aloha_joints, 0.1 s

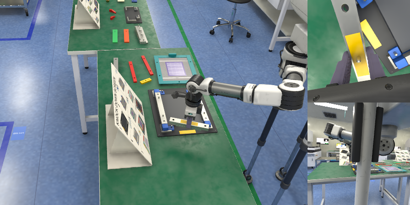R joints -61 105 100 105 78 76 -18, 728 88 899, 0 0 -100, -38 -93 0, 27. Torso joints 630. Base. Camera 1099 1073 1905, -15 -74 -65, -99 16 5
[-1.071, 1.839, 1.751, 1.828, 1.353, 1.334, -0.318, 0.25, 0.630, 0.000, 0.000, 0.000]

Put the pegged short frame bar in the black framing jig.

[-1.018, 1.852, 1.767, 1.872, 1.355, 1.307, -0.574, 0.13, 0.630, 0.000, 0.000, 0.000]
